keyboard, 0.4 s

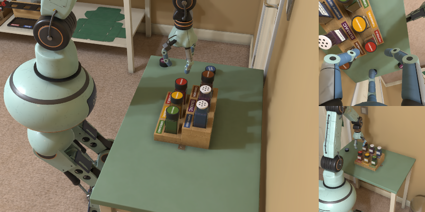R 78 760 1064, 1 100 0, -38 0 93, 67, tips 0 -41 147, 36 21 146, -36 21 146. Base. Camera 954, 0 67 74, 100 0 0

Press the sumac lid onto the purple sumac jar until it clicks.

> a17 f17 w83 e4
